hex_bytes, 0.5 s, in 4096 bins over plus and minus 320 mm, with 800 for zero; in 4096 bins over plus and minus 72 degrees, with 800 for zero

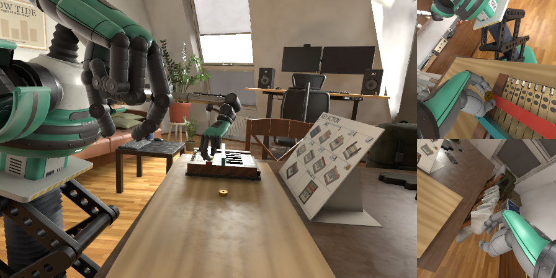R -87 49 290, 1 100 0, 99 -1 -14, 22, tips 15 28 124, 24 65 125, 6 65 125, -10 40 66, -22 39 59. L 20 263 978, 0 100 -1, 65 0 76, 18, tips 20 -30 124, 24 -65 126, 5 -62 125, -10 -43 56, -22 -41 51. Base. Camera 352, 1 20 98, 100 -5 0

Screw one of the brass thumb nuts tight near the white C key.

800800800800800800C53800800800800800800800800800800800800800800800800800800800800800B1A80885680F8067BC8097F97BF80A801804807802806806800800800
